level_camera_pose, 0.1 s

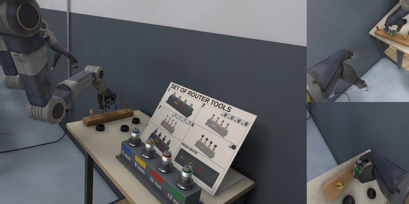R -203 461 1103, 0 100 0, 37 0 93, 11, tips 15 34 124, 23 60 125, 6 59 126, -10 41 57, -21 40 52. L -456 311 1253, 0 100 0, -89 0 -45, 96, tips 15 12 123, 21 -106 124, 4 -106 125, -13 -107 122, -28 -104 102. Base. Camera 529, 4 34 94, 99 -11 0
R449615526500600500537500593011t500500500i500500500m500500500r500500500l500500500 L386578563500600500411500455096t500500500i500500500m500500500r500500500l500500500 B500500500

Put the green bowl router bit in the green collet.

R451609524500600500539500592000t501513497i499494498m500493497r499501499l500501498
